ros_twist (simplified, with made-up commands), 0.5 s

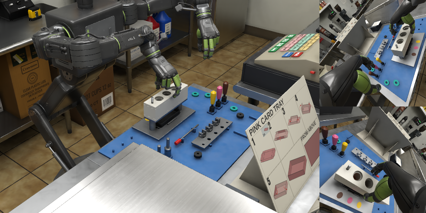R 433 4 158, -1 -2 -100, 100 0 -1, 69, tips 15 4 125, 24 88 125, 6 89 126, -10 40 66, -21 39 59. L 432 259 220, 0 -1 -100, -82 58 0, 55, tips 15 -12 125, 24 -82 125, 6 -82 125, -10 -40 66, -21 -39 60. Base. Camera 1179 -1021 908, -51 67 -55, 79 61 0

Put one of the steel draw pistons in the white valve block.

right_twist: {linear: {x: 0.000, y: 0.001, z: 0.005}, angular: {x: 0.00, y: 0.00, z: 0.00}}
right_gripper: {position: 0.069}
right_thumb: {thumb_x: 0.000, thumb_y: -0.006, thumb_z: 0.000}
right_index: {index_x: -0.004, index_y: 0.009, index_z: 0.000}
right_middle: {middle_x: -0.002, middle_y: -0.024, middle_z: -0.006}
right_ring: {ring_x: 0.000, ring_y: 0.000, ring_z: 0.000}
right_little: {little_x: 0.000, little_y: 0.000, little_z: 0.000}
left_twist: {linear: {x: 0.000, y: 0.000, z: 0.000}, angular: {x: 0.00, y: 0.00, z: 0.00}}
left_gripper: {position: 0.055}
left_thumb: {thumb_x: 0.000, thumb_y: 0.000, thumb_z: 0.000}
left_index: {index_x: 0.000, index_y: 0.000, index_z: 0.000}
left_middle: {middle_x: 0.000, middle_y: 0.000, middle_z: 0.000}
left_ring: {ring_x: 0.000, ring_y: 0.000, ring_z: 0.000}
left_little: {little_x: 0.000, little_y: 0.000, little_z: 0.000}
cmd_vel: {linear: {x: 0.000, y: 0.000}, angular: {z: 0.000}}
